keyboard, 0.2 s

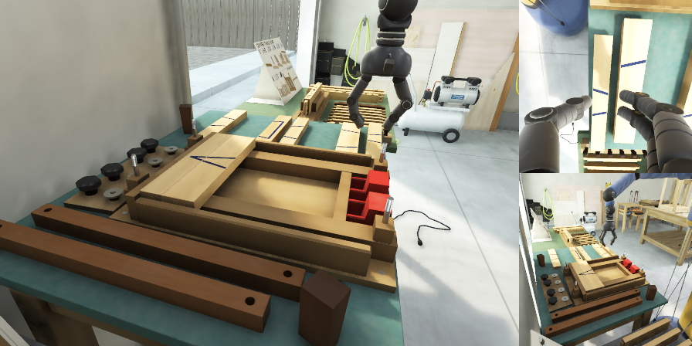R 295 234 739, -1 100 -1, -94 -1 34, 45, tips 0 -35 177, 15 32 178, -15 33 178. Base. Camera 310, 0 46 89, 100 -1 0

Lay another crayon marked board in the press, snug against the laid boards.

> d17 f9 w10
